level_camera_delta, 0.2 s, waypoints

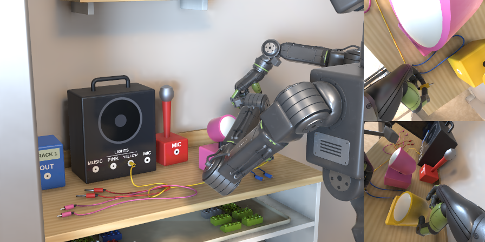R 233 450 1904, 10 100 0, -99 10 -14, 29, tips 16 16 107, 16 77 108, 6 44 75, -10 40 66, -22 39 60. L 290 559 1716, 67 53 52, 53 -83 17, 0, tips 17 -36 106, 19 -55 108, 7 -45 63, -10 -44 55, -22 -42 51. Base. Camera 627, 0 25 97, 100 0 0

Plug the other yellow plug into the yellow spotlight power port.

R500515500500499500501t500500500i500500499m500500500r500499500l500500500 L525530541495481501500t505471478i507526477m500499500r499500499l500500500
